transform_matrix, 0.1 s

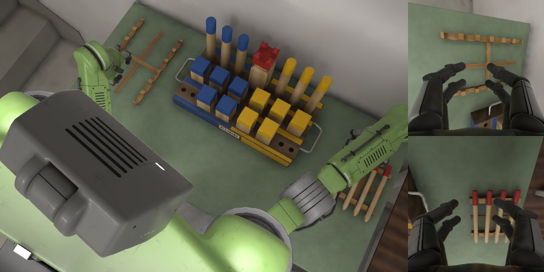R 553 -407 81, -1 1 -100, 0 -100 -1, 64, tips 18 -40 146, 18 40 146, -18 40 146, -18 -40 146. L 422 395 102, 37 17 -91, 93 -6 37, 38, tips 18 27 147, 18 -27 147, -18 -27 147, -18 27 146. Base. Camera 50 -157 1199, 26 17 -95, 50 -87 -2
right matrix: 1.000 -0.002 -0.006 0.553 -0.002 -1.000 0.010 -0.407 -0.006 -0.010 -1.000 0.081; gripper: 0.064; thumb: 0.018 -0.040 0.146; index: 0.018 0.040 0.146; middle: -0.018 0.040 0.146; ring: -0.018 -0.040 0.146
left matrix: -0.013 0.929 0.371 0.422 0.983 -0.056 0.175 0.395 0.183 0.367 -0.912 0.102; gripper: 0.038; thumb: 0.018 0.027 0.147; index: 0.018 -0.027 0.147; middle: -0.018 -0.027 0.147; ring: -0.018 0.027 0.146
base: 0.000 0.000 0.000

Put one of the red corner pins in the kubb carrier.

right matrix: 1.000 -0.004 0.000 0.552 -0.004 -1.000 0.004 -0.407 0.000 -0.004 -1.000 0.067
left matrix: -0.014 0.929 0.370 0.422 0.983 -0.055 0.175 0.395 0.183 0.367 -0.912 0.102
